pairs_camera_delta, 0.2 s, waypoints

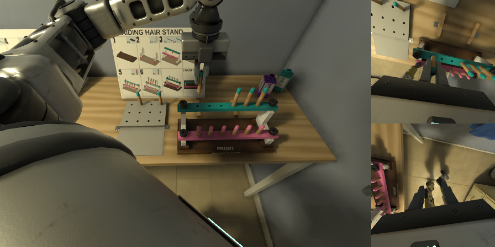R 334 133 226, 0 61 79, 42 72 -55, 42. L 45 -134 426, -1 61 79, 100 -1 2, 12. Base. Head 37 53. Camera 492, 0 -61 -79

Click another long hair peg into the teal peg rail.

R: position x=+0 y=+0 z=+0 rotation rx=+0.0 ry=+0.0 rz=+0.0 | L: position x=+47 y=+0 z=-16 rotation rx=+0.1 ry=+0.2 rz=-0.1 grip=-12 | base forward=+0 left=+0 turn_left=+0.0
